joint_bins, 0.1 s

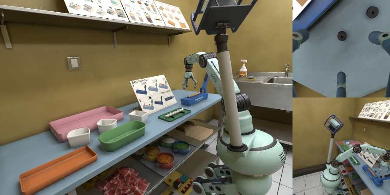R joints 37 32 57 7 82 -55, 484 -343 125, 0 0 -100, 95 30 0, 103, tips 0 -64 147, 49 28 147, -51 29 147. Torso joints 146. Base. Camera -306 971 435, 71 -66 -25, -69 -72 -7

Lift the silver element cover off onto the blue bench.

129 119 144 128 121 136 166 128 130 128 129 129 128 125 129 128 128 128 128 128
